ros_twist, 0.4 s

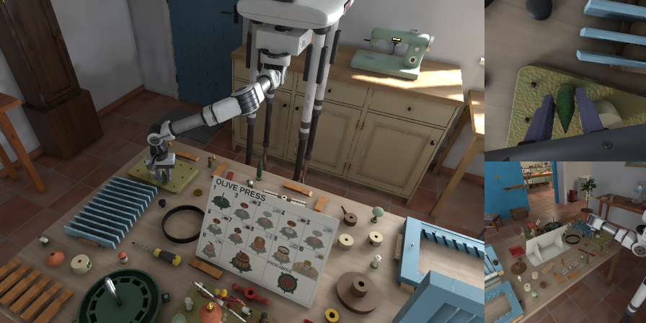R 798 -250 53, 0 0 -100, 49 -87 0, 29. Base. Camera 1531 464 972, -69 -33 -64, -44 90 2

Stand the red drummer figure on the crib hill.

twist: {linear: {x: 0.000, y: 0.000, z: 0.030}, angular: {x: 0.00, y: 0.00, z: 0.00}}
gripper: {position: 0.037}
cmd_vel: {linear: {x: 0.000, y: 0.000}, angular: {z: 0.000}}
